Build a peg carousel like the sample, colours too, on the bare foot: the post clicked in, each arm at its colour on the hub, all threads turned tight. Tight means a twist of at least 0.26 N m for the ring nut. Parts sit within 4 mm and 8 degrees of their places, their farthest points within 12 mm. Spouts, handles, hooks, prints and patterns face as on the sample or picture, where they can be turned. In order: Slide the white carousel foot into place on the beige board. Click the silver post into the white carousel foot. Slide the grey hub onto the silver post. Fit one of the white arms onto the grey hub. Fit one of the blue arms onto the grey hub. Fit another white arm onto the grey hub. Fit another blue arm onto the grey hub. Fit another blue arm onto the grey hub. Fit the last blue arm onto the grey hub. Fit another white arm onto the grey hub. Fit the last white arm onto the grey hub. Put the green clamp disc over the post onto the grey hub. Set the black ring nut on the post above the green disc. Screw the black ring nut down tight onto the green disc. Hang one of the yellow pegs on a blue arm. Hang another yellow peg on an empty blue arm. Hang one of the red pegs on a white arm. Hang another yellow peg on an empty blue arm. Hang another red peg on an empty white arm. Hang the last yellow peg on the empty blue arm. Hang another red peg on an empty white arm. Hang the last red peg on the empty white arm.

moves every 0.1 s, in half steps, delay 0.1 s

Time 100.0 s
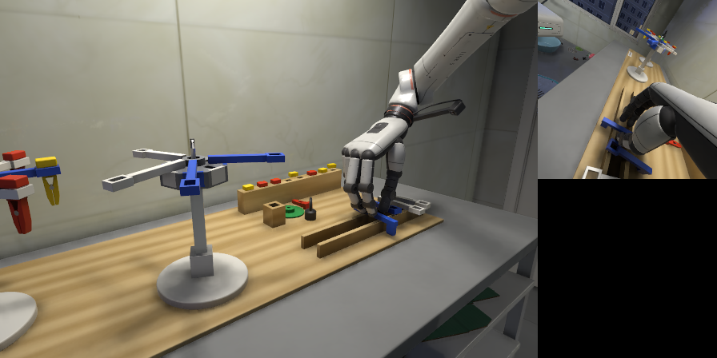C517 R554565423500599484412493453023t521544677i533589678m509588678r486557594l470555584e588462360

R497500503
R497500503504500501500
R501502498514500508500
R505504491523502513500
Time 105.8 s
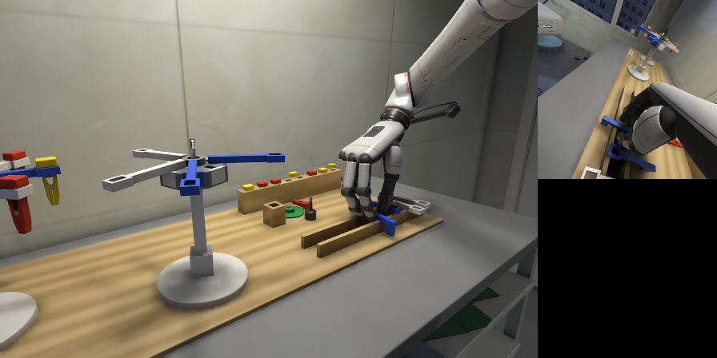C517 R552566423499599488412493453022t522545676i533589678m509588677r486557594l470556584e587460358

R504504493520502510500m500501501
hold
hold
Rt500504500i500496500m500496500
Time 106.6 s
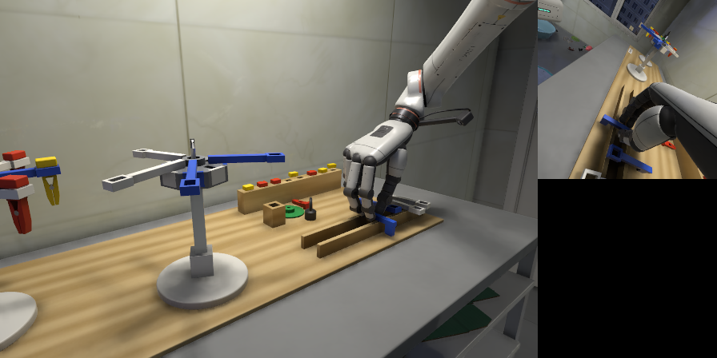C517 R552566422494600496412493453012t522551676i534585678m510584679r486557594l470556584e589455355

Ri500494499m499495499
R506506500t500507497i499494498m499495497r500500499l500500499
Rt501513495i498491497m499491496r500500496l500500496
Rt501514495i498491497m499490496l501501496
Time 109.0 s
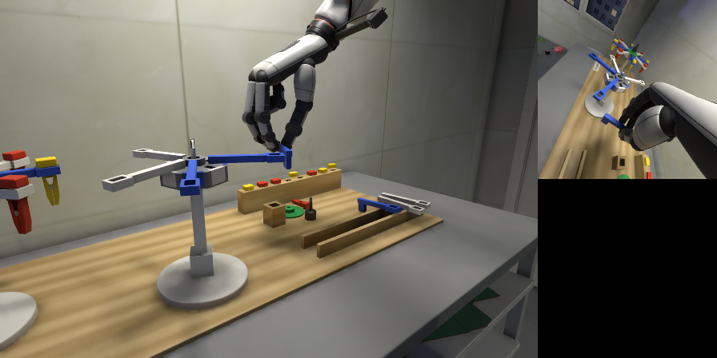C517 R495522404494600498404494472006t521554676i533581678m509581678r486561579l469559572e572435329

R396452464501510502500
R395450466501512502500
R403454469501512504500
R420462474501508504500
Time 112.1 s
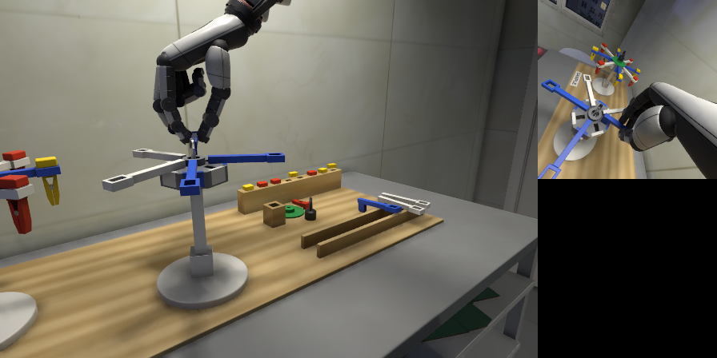C517 R465519394494600498402493479006t521553676i533581677m509580678r486561579l469559572e561437327

hold
hold
R502508499
R502518499
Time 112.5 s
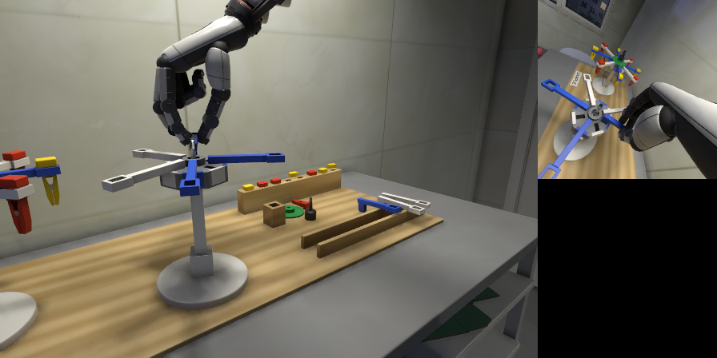C517 R465519394494600498402493479006t521553676i533581677m509580678r486561579l469559572e561437327

R502522499
R502516499
R502508499
hold
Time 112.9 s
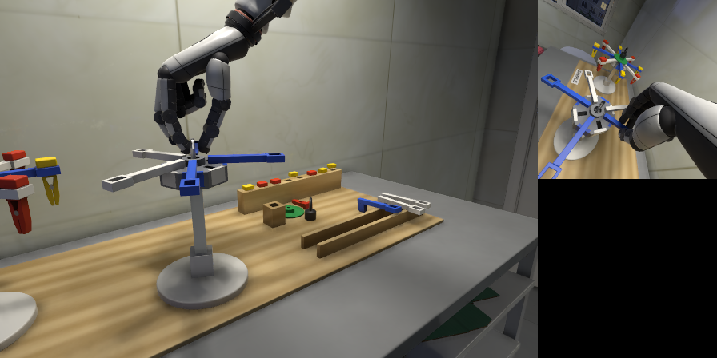C517 R465523394494600498402494479006t521553676i533581677m509580678r486561579l469559572e561438327

hold
Rt500510497i500496499m499495498
Rt500503499i500499500m500498499
Rt500499500i500501500m500501500
Rt500499500m500501500
Rt500498500i500502500m500502500
Rt500498500i500503500m500502500
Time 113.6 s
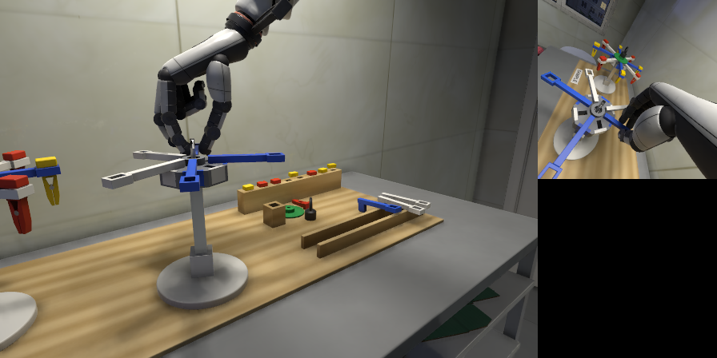C517 R465524394494600498402494479010t521551676i534583678m509582678r486561579l469559572e561438327

Rt500494500i500506500m500507500r500499502l500499502
Rt500493500i500506500m500507500
Rr500497508l500499506
Rr500498506l502496506
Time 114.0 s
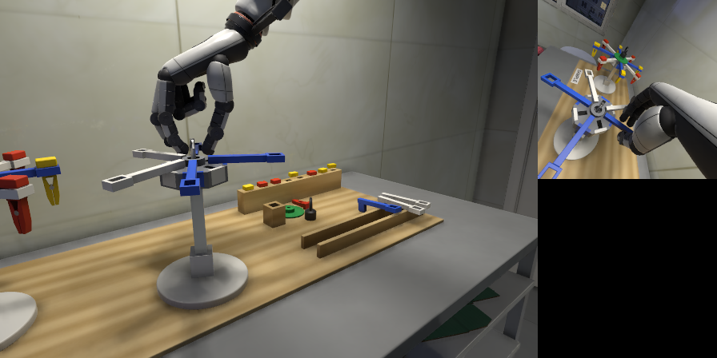C517 R465524394494600498402494479025t521544676i534590678m509590678r486558585l469558576e561438327

R502494499r500496506l501498508
R502474499t501499501r500498505l501499506
R506450500
R517440505500498500500r500500503l500500502
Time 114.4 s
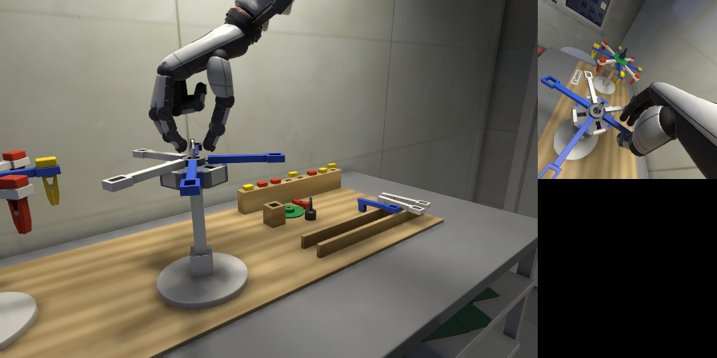C517 R465518394494600498402493479026t521543677i534590678m509590678r486556591l470556583e562437326

R531448514t500503500i500498501m500497500r500501503
R551474526498496499500t500504499i500499500m500498499
R573502537498492499500t501513497i499495499m499494498r500501499l501500498
R593530545496490501500t500503499i500498499m500499499r500501500l501500500
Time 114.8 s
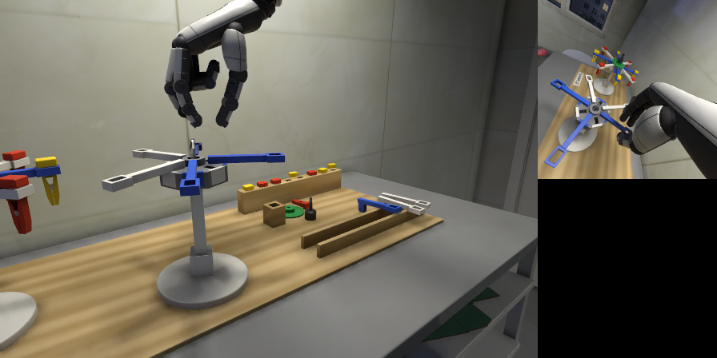C517 R475513399494600498403494475018t522549676i533588678m509587677r486557593l470556584e565437328

R604544550494490498500t501507498i499495499m500496499r500501498l501500499
R610552552494490498500t499494502i500500501m500501502r500500502l500500502
R610552552496490499500t500500501i500501500m500500501r499500500l500500501
R610550552496490499500t499494502i501502501m500502501r500500501
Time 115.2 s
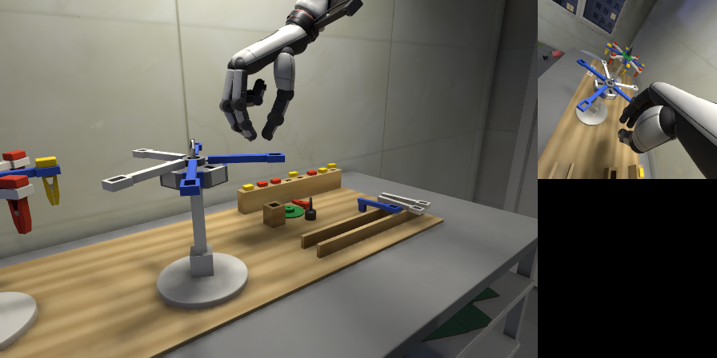C517 R497523410494600494405492469015t522549676i533586678m509586678r486557593l470556584e571440336

R611550554495490496500
R607552553495490496500t500497500r500500501
R606552551497490497500
R610552552497490497500
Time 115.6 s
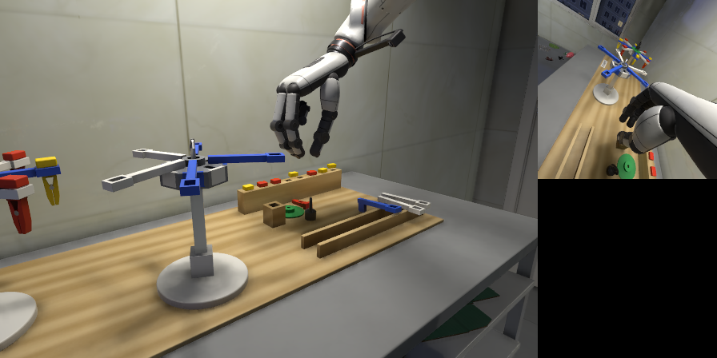C517 R524535423495599491408492461019t521546676i534587678m509587678r486557594l470556584e577449348

R608550551497490497500
R609554554497490497500
R605552553497490497500
R598548548497490497500
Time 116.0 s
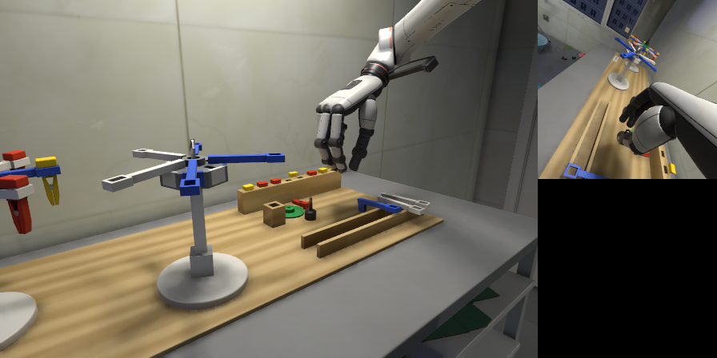C517 R544545433496599488411492455019t521546676i534587678m509587678r486557594l470556584e585463360

R582542539497492497500
R555538525499494496500
R533536514499496496500
R511530503
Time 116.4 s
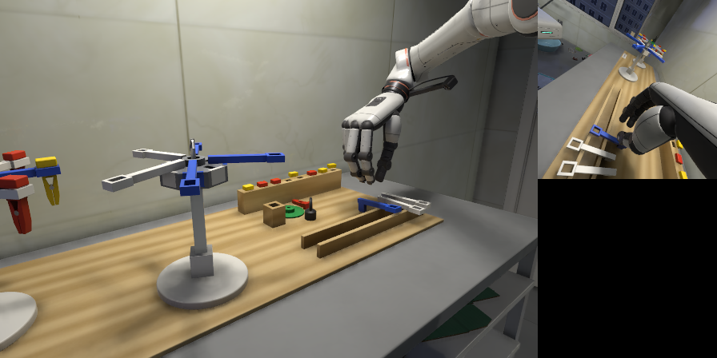C517 R557553440498599486413492451019t521546676i534587678m509587678r486557594l470556584e590477367

R502524499
R499514498
hold
hold
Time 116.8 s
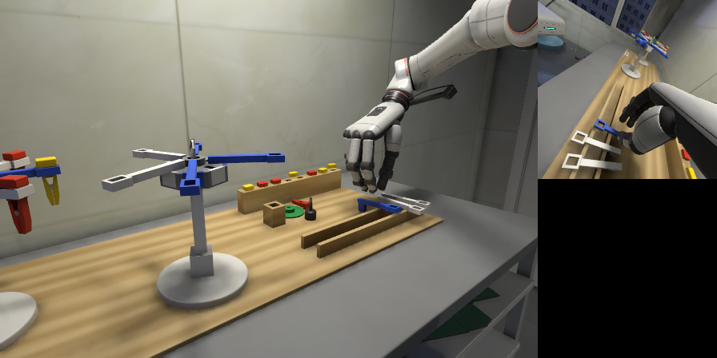C517 R558557440499599486413492451019t521546676i534587678m509587678r486557594l470556584e589478368

hold
hold
hold
R499498498
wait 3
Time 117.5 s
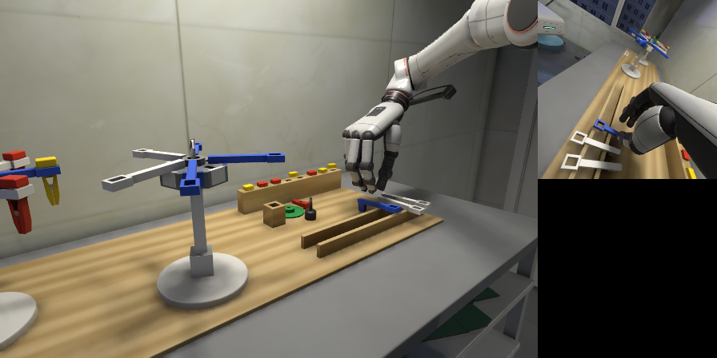C517 R557557440499599487413493451019t521546676i534587678m509587678r486557594l470556584e589478368

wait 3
R501514498500496500500
R498530499500492500500
R498538499500492500500
R499532498
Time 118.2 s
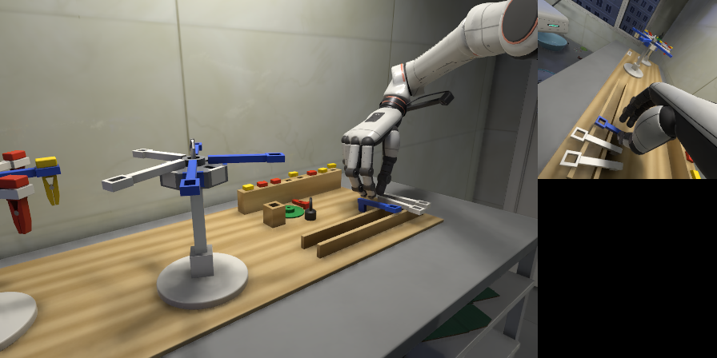C517 R557562440500599486415493448019t521546676i534587678m509587678r486557594l470556584e588483369

R501526498502498501500
R501522498
R502514499
hold
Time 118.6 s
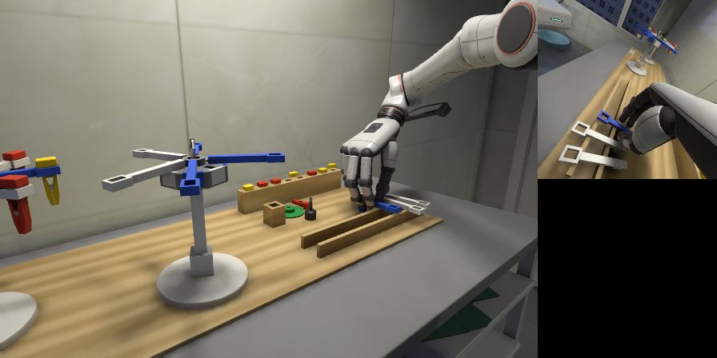C517 R557567440499599487416492447019t521546676i534586678m509587678r486557594l470556584e588485370

Rt500505500i500495500m500495500
hold
Ri500494500m500495500
Rt500504500i499494499m500496500
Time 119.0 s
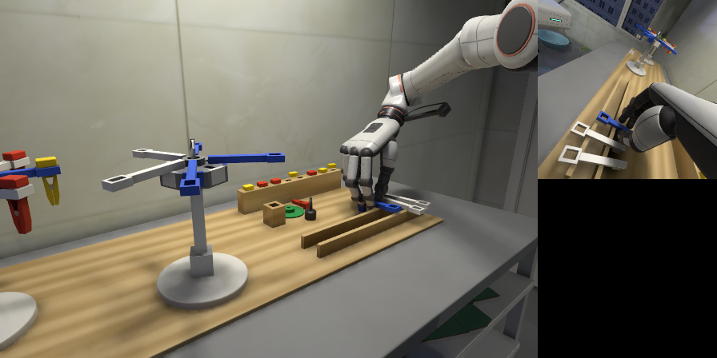C517 R557566440499599486416492447011t521551677i534584679m509582678r486557594l470556584e588485370

Rt500507498i499494498m500496498r500500498l500500499
Rt501514495i498490496m499493496r500500496l501500496
Rt501518493i497488495m499492495r500500496
Ri497487496m499492496r500500496l501501496
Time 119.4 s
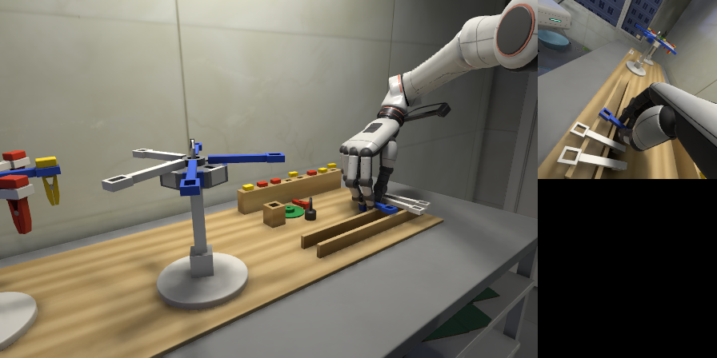C517 R556566440499599486416492447006t522554675i534584678m508580677r486557590l470556581e588485370

Rt501517494m500491496r500500496l501501496
Ri498486496r500500496
Rr500501496l500501497
Rr500501496l500501497
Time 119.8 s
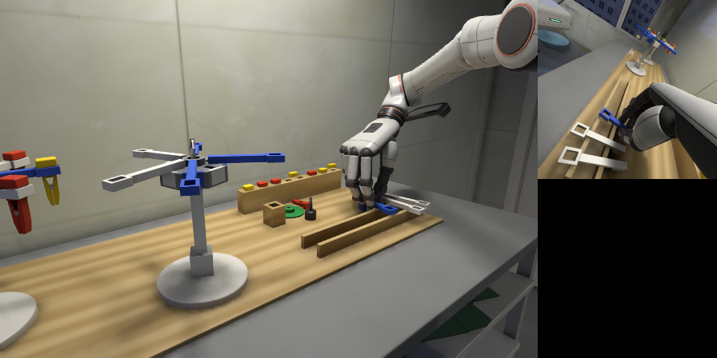C517 R556566440499599486416492447006t522554675i534583679m509580677r486557585l470557577e588485370

hold
Rt500508497i499493498m499495498r500500499
Rt500501500i499500500m500499500r500499502l500499502
Rt500499500i500501500m500501500
R504506499501498498500t500499500i500502500m500502500r500500502
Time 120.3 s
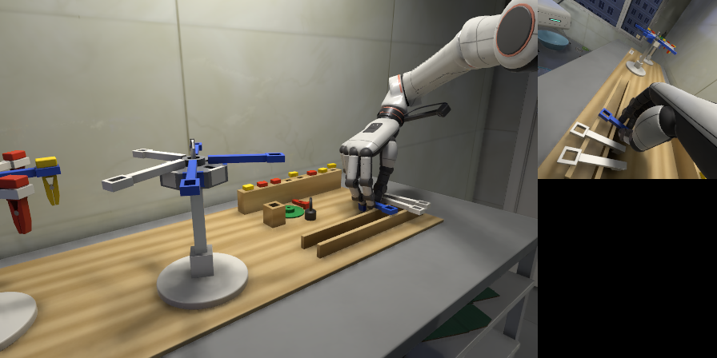C517 R557566440499599486415492447008t522553676i534584679m509581677r487557584l470557576e588485370

Rt500498500i500502500m500502500
Rt500498500i500503500m500503500
Rt500498500i500504500
hold
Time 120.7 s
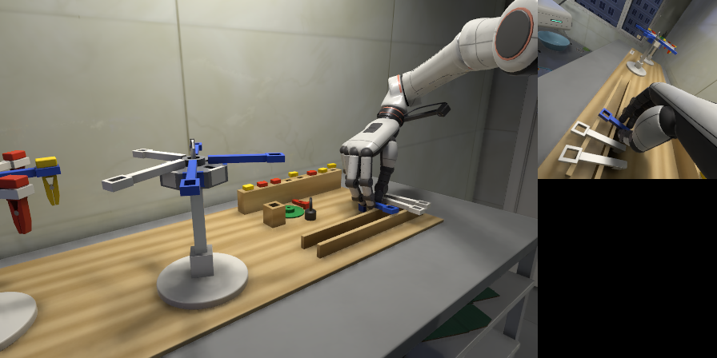C517 R557566440499599486416492447013t522550676i534586679m509584677r487557586l470557577e588486370

hold
Ri500504501
R503494497
R502476499
R501456498
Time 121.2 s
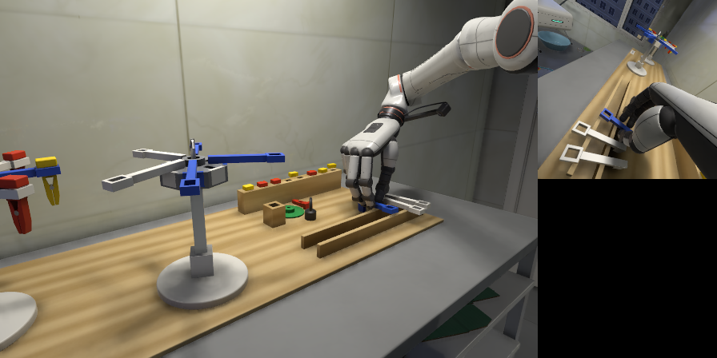C517 R557565440500599486416492446016t522550676i534590679m509585677r487557586l470557577e588485370

R499440498502502501500t500498500i500498499m500501500r500500503l500500502
R499446498500508500500t500495500i500499499m500504500l500500504
R499458498500514500500r499500503l500500504
R497474495500518500500t500497501r499500503
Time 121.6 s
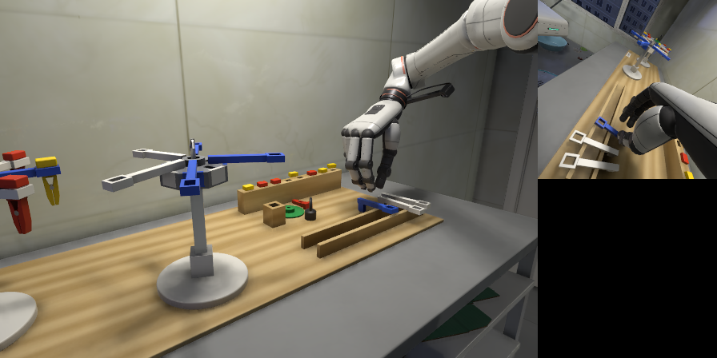C517 R557554440499599487413493451021t522546676i534589678m509588677r486557589l469557581e589477368

R495482494500518500500r500500503l500500502
R497494495500514500500r500500503l500500502
R499510498i500499500r500500503
R501520498l501499501
